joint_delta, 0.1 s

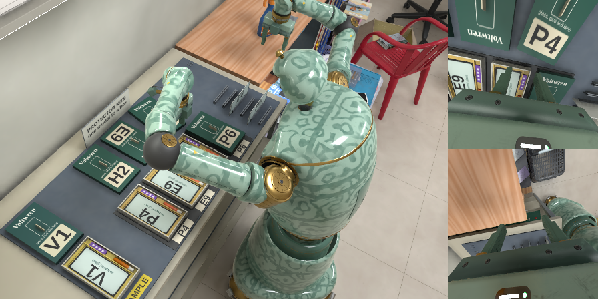R joints 151 81 -104 118 -128 144 -109, 421 -397 973, 1 0 -100, -100 -2 -1, 75. L joints 136 32 -107 105 142 -99 100, 519 123 906, 0 -1 -100, 1 -100 1, 46. Torso joints 146. Base. Camera 37 846 1898, 24 -58 -78, -86 -50 11

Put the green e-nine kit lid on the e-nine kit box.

L485530495433501462428500 B500500500
